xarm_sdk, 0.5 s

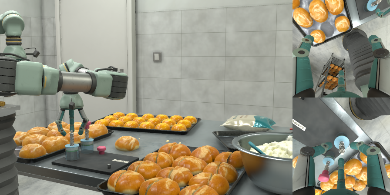R 491 -136 133, 0 0 -100, -8 100 0, 54, tips 0 -35 147, 30 18 146, -30 17 146. L 444 91 320, 0 0 -100, 0 -100 0, 142, tips 0 82 147, 71 -41 147, -71 -41 147. Camera -732 -966 456, 91 38 -13, 39 -92 -1
right.set_servo_cartesian([491.5, -136.1, 132.8, 179.7, 0.0, -175.2])
right.set_gripper_position(321)
right.move_thumb(0.0, -35.1, 146.8)
right.move_index(29.9, 17.5, 146.5)
right.move_middle(-30.2, 17.1, 146.4)
left.set_servo_cartesian([443.8, 90.7, 320.0, -179.9, 0.1, 0.1])
left.set_gripper_position(850)
left.move_thumb(0.0, 82.0, 146.6)
left.move_index(71.1, -41.0, 146.5)
left.move_middle(-71.1, -41.0, 146.5)

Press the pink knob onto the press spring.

right.set_servo_cartesian([524.2, -175.9, 199.1, 179.7, 0.1, -173.6])
right.set_gripper_position(331)
right.move_thumb(0.0, -35.7, 146.7)
right.move_index(30.2, 17.6, 146.4)
right.move_middle(-31.2, 17.4, 146.4)
left.set_servo_cartesian([443.6, 90.9, 320.0, -179.9, 0.1, 0.1])
